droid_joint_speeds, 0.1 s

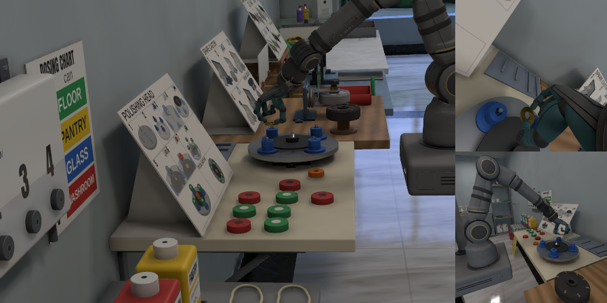R joints -13 12 -11 117 134 -25 -111, 510 -24 100, 0 -4 -100, 88 -47 2, 14, tips 14 20 91, 14 57 92, 5 37 55. Torso joints 535. Base. Camera 309 1897 581, 16 -95 -27, -99 -15 -6

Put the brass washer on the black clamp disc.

[0.06, -0.28, -0.07, 0.45, -0.08, 0.08, 0.30, 1.00, 0.000, 0.000, 0.000, 0.000, 0.000, 0.000, 0.000, 0.000, 0.000, 0.000, 0.000, 0.000, 0.00]
